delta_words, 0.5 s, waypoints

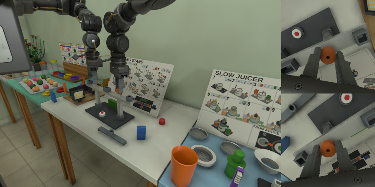R -95 265 639, -1 100 0, -50 -1 86, 27. L -242 265 760, 0 100 1, -20 0 98, 27. Base. Camera 448, 1 41 91, 100 -2 0

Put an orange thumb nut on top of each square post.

R left 1 down 13 close 4 L down 12 close 4 B500500500
